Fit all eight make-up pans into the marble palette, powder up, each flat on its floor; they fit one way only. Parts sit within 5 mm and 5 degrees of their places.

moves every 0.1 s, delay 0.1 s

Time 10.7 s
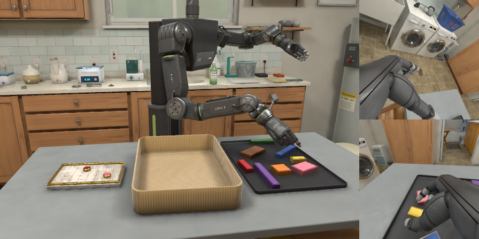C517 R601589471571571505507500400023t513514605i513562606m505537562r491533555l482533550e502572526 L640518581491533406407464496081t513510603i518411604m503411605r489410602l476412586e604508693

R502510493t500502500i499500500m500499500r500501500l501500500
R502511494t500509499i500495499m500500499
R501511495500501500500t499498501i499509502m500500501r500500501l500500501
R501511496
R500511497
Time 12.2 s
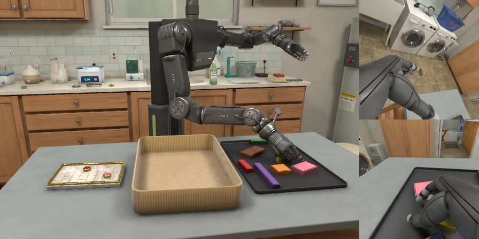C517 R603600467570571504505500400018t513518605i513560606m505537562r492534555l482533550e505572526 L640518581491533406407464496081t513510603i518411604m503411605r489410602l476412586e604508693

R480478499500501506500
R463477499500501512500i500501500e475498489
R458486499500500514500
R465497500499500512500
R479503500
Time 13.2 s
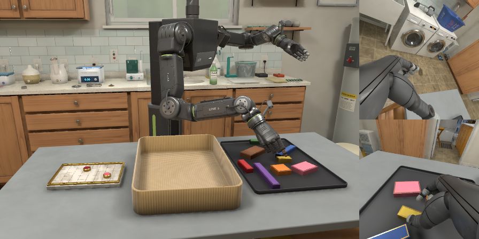C517 R588595467557582503504500400019t513517605i513562606m505537562r492534555l482533550e495572523 L640518581491533406407464496081t513510603i518411604m503411605r489410602l476412586e604508693

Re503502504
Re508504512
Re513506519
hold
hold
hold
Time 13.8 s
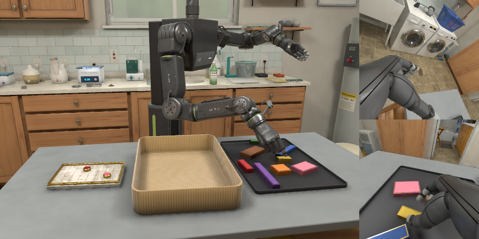C517 R588595467557582503504500400019t513517605i513562606m505537562r492534555l482533550e498573528 L640518581491533406407464496081t513510603i518411604m503411605r489410602l476412586e604508693

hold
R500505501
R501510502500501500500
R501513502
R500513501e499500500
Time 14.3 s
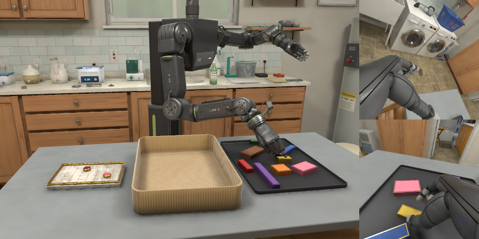C517 R589597467557582502504500400019t513517605i513562606m505537562r492534555l482533550e499573529 L640518581491533406407464496081t513510603i518411604m503411605r489410602l476412586e604508693

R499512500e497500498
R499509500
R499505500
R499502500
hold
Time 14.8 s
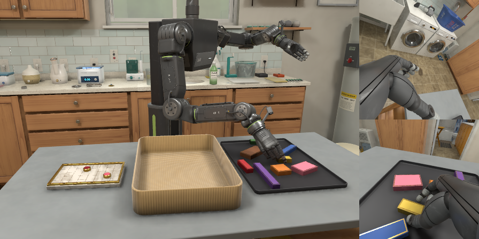C517 R589601467557582502503500400019t513517605i513562606m505537562r492534555l482533550e498574529 L640518581491533406407464496081t513510603i518411604m503411605r489410602l476412586e604508693

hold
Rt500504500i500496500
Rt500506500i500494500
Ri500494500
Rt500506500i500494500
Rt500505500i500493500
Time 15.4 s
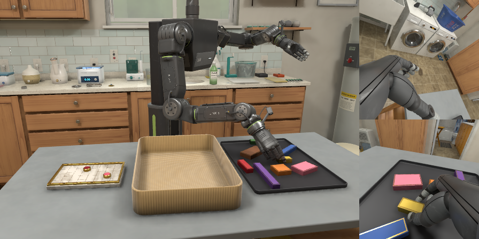C517 R589601467557582502503500400012t513523605i513557606m505537562r492534555l482533550e498574529 L640518581491533406407464496081t513510603i518411604m503411605r489410602l476412586e604508693

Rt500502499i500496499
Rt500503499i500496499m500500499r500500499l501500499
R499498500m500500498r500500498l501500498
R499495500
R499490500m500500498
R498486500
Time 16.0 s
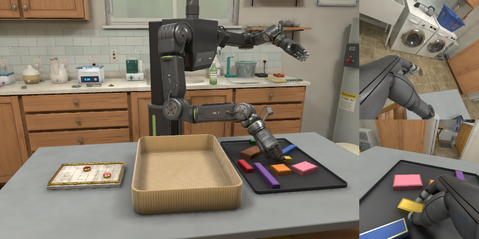C517 R589600467557582502503500400011t512522605i512555606m505537561r492534554l482533548e498573529 L640518581491533406407464496081t513510603i518411604m503411605r489410602l476412586e604508693

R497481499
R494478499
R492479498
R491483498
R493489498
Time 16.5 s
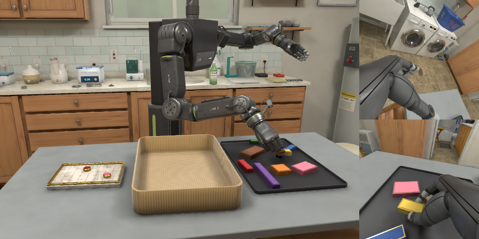C517 R587593467557582502503500400011t512522605i512555606m505537560r492534553l482533548e497573527 L640518581491533406407464496081t513510603i518411604m503411605r489410602l476412586e604508693

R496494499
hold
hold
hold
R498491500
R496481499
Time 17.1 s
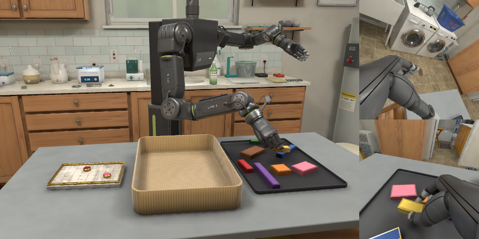C517 R586591467557582502503500400011t512522605i512555606m505537560r492534553l482533548e496573527 L640518581491533406407464496081t513510603i518411604m503411605r489410602l476412586e604508693

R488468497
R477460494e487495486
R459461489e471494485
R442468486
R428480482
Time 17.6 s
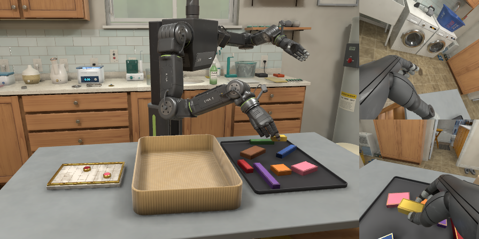C517 R577577464557582502503500400011t512522605i512555606m505537560r492534553l482533548e488571522 L640518581491533406407464496081t513510603i518411604m503411605r489410602l476412586e604508693

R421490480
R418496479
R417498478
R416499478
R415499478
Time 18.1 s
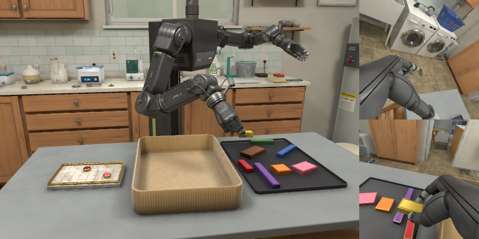C517 R548574457557582502504500400011t512522605i512555606m505537560r492534553l482533548e468567524 L640518581491533406407464496081t513510603i518411604m503411605r489410602l476412586e604508693

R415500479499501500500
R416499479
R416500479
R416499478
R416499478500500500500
